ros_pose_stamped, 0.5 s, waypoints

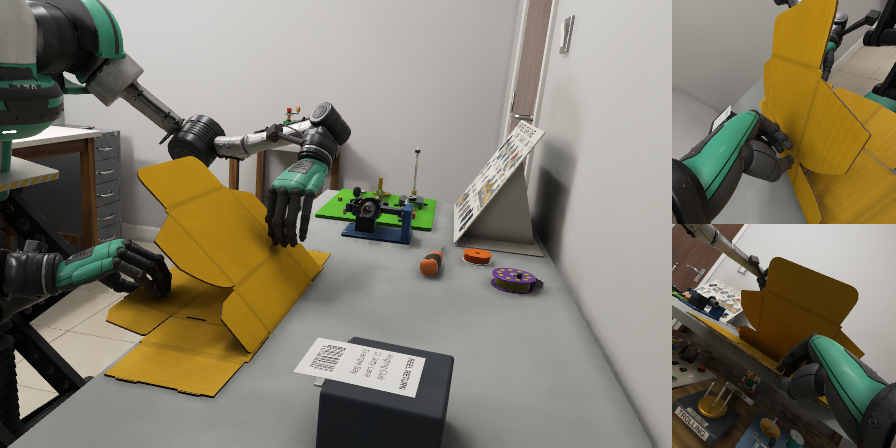R 390 -46 13, 69 41 -59, 55 23 80, 1, tips 16 41 124, 21 58 125, 5 58 125, -12 55 122, -28 55 109. L 537 92 79, -2 -12 -99, 17 98 -12, 8, tips 15 -36 123, 21 -57 125, 4 -60 125, -12 -60 121, -28 -61 110. Base. Camera 818 -753 344, -21 94 -26, 97 24 8
right_pose: {position: {x: 0.3895, y: -0.0460, z: 0.0131}, orientation: {x: 0.472, y: 0.758, z: 0.400, w: 0.207}}
right_gripper: {position: 0.0015}
right_thumb: {thumb_x: 0.0158, thumb_y: 0.0415, thumb_z: 0.1236}
right_index: {index_x: 0.0211, index_y: 0.0577, index_z: 0.1249}
right_middle: {middle_x: 0.0045, middle_y: 0.0582, middle_z: 0.1246}
right_ring: {ring_x: -0.0124, ring_y: 0.0554, ring_z: 0.1217}
right_little: {little_x: -0.0277, little_y: 0.0553, little_z: 0.1095}
left_pose: {position: {x: 0.5374, y: 0.0915, z: 0.0790}, orientation: {x: -0.087, y: -0.994, z: 0.063, w: 0.003}}
left_gripper: {position: 0.0078}
left_thumb: {thumb_x: 0.0145, thumb_y: -0.0359, thumb_z: 0.1231}
left_index: {index_x: 0.0210, index_y: -0.0572, index_z: 0.1250}
left_middle: {middle_x: 0.0040, middle_y: -0.0603, middle_z: 0.1248}
left_ring: {ring_x: -0.0122, ring_y: -0.0598, ring_z: 0.1213}
left_little: {little_x: -0.0280, little_y: -0.0610, little_z: 0.1096}
base: {forward: 0.0000, left: 0.0000, turn_left: 0.000}

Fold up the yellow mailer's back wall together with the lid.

right_pose: {position: {x: 0.3895, y: -0.0457, z: 0.0098}, orientation: {x: 0.475, y: 0.761, z: 0.393, w: 0.200}}
right_gripper: {position: 0.0005}
right_thumb: {thumb_x: 0.0180, thumb_y: 0.0576, thumb_z: 0.1175}
right_index: {index_x: 0.0205, index_y: 0.0486, index_z: 0.1217}
right_middle: {middle_x: 0.0045, middle_y: 0.0498, middle_z: 0.1217}
right_ring: {ring_x: -0.0122, ring_y: 0.0532, ring_z: 0.1209}
right_little: {little_x: -0.0276, little_y: 0.0554, little_z: 0.1095}
left_pose: {position: {x: 0.5485, y: 0.0762, z: 0.0568}, orientation: {x: -0.087, y: -0.993, z: 0.085, w: 0.002}}
left_gripper: {position: 0.0000}
left_thumb: {thumb_x: 0.0150, thumb_y: -0.0404, thumb_z: 0.1241}
left_index: {index_x: 0.0208, index_y: -0.0515, index_z: 0.1252}
left_middle: {middle_x: 0.0041, middle_y: -0.0520, middle_z: 0.1252}
left_ring: {ring_x: -0.0122, ring_y: -0.0518, ring_z: 0.1213}
left_little: {little_x: -0.0270, little_y: -0.0532, little_z: 0.1096}
base: {forward: 0.0001, left: -0.0003, turn_left: 0.000}
